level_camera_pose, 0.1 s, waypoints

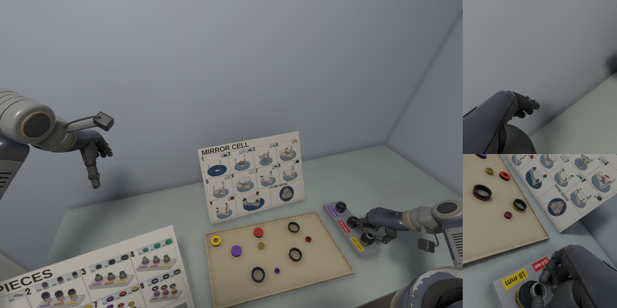R 472 652 363, 0 100 0, -72 0 69, 10, tips 16 29 107, 18 63 109, 7 45 63, -10 42 57, -22 42 52. L -332 352 383, 0 100 0, 24 0 -97, 96, tips 15 12 123, 21 -106 124, 4 -106 125, -13 -107 122, -28 -104 102. Base. Camera 717, 0 63 78, 100 0 0
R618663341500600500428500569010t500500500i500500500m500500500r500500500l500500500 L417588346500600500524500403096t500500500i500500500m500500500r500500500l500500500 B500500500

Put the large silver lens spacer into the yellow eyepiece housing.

R618664341500600500428500569000t500504498i501494497m500499501
